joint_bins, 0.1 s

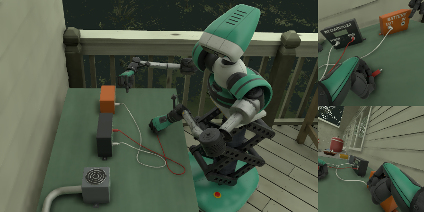R joints 9 43 18 93 119 -66 -52, 513 -329 816, 24 70 -67, 69 37 63, 0, tips 21 44 80, 17 46 124, 6 44 75, -10 40 66, -22 38 60. L joints 87 29 -105 122 20 -64 112, 420 -78 715, -2 -37 -93, -99 12 -2, 0, tips 19 -36 106, 19 -53 108, 6 -43 72, -10 -41 64, -21 -39 58. Torso joints 150. Base. Camera 946 1201 1933, -30 -73 -61, -94 35 5

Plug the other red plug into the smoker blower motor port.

128 128 128 128 128 128 128 0 128 128 128 128 128 128 128 128 128 128 128 128 128 128 128 128 128 128 128 128 128 128 2 128 129 129 128 128 128 128 128 127 128 128 127 128 128 128 128 128 128 128
